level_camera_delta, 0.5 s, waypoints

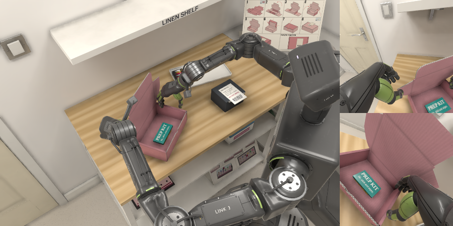R -48 962 851, 1 100 0, -99 1 14, 65, tips 15 7 124, 21 87 125, 4 87 125, -12 88 122, -28 90 109. L -226 831 636, 20 86 46, 92 0 -40, 28, tips 15 -26 124, 21 -69 125, 4 -69 125, -13 -69 121, -27 -70 109. Base. Camera 1846, -4 77 64, 100 6 0

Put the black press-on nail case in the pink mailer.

R551518694500455500501t500500500i500500500m500500500r500500500l500500500 L501499500500500500499t500500500m500500500l500500500 B500500500
